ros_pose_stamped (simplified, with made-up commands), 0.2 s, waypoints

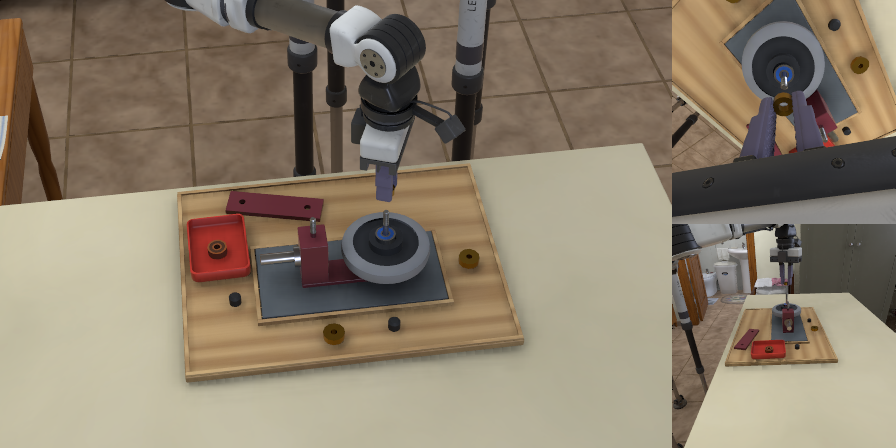R 721 111 188, 1 0 -100, 100 -5 1, 18. Base. Camera 1763 281 1227, -67 -15 -73, -21 98 -1
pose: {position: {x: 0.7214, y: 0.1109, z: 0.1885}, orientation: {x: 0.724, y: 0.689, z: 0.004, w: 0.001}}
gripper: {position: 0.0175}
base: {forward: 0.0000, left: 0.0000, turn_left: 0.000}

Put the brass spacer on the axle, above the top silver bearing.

pose: {position: {x: 0.7215, y: 0.1111, z: 0.1839}, orientation: {x: 0.724, y: 0.689, z: 0.004, w: 0.001}}
gripper: {position: 0.0000}
base: {forward: 0.0001, left: 0.0000, turn_left: 0.000}
